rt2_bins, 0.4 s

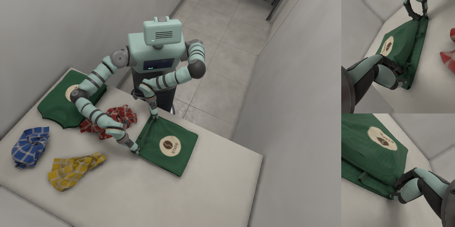R 612 -227 853, 0 0 -100, 76 65 0, 17, tips 12 24 104, 18 53 105, 4 54 105. L 428 -87 854, 0 0 -100, -95 -30 0, 16, tips 13 -25 104, 18 -54 106, 4 -53 105. Base. Camera 919 -195 1898, -42 19 -89, 22 97 10

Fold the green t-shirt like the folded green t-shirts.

0 123 122 128 128 128 128 143 128 128 127 127 133 126 128 129 128 125 120 129 128 128 128 157 128 128 128 128 128 128 128 125 128 128 128 128
